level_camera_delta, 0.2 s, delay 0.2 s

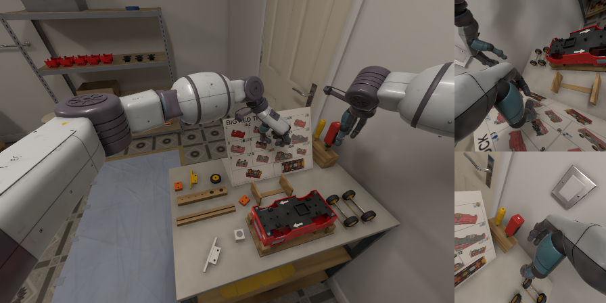R 448 411 560, 0 100 0, 79 0 61, 68, tips 21 14 153, 34 102 155, 9 102 155. L 189 470 593, 9 97 22, -92 0 38, 4, tips 24 -41 134, 27 -76 136, 9 -54 93. Base. Camera 663, 0 66 76, 100 0 0

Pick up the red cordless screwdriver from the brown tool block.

R531483591500558497501t500500500i500499500 L500501500500500500501t500500500i500500500m500500500 B500500500
